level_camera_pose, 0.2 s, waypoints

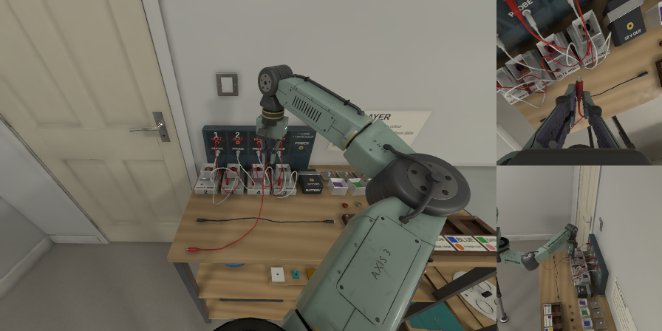R 74 330 497, 1 100 4, 88 1 -48, 10. Base. Camera 1338, 0 59 81, 100 0 0
R518583374501600504588501452010 B500500500

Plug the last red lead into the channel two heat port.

R502583393501600506599500484000 B501500500
